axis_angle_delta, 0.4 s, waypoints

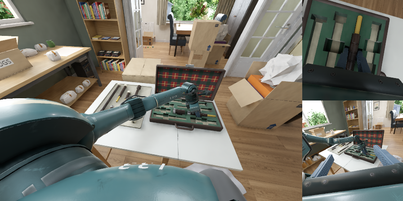R 296 -319 341, 50 86 -7, 86 -50 6, 110. L 608 -5 39, 17 -46 -87, -94 -35 0, 25. Base. Head 30 43. Camera 101 42 540, 63 37 -68, 50 -86 0

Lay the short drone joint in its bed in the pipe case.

left position: 0.0 0.2 2.0; rotation: 0.99 -0.05 0.11 0.8; gripper: 4.3
base: 0.0 0.0 0.0
head: -0.9 -0.1
